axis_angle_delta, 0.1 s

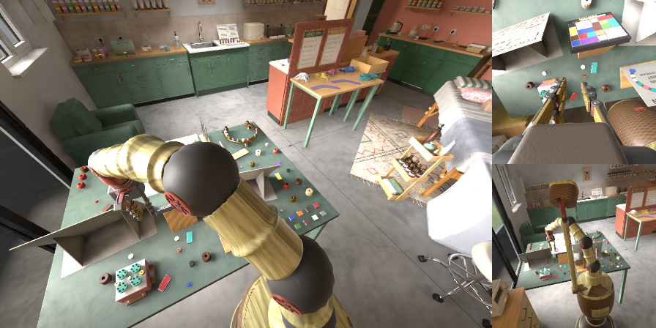R 544 379 305, 0 1 -100, -13 -99 -1, 32. Base. Camera 51 163 950, 64 -29 -72, -41 -91 0

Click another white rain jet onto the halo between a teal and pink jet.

position: -0.1 2.1 -2.1; rotation: -0.01 0.01 1.00 7.0
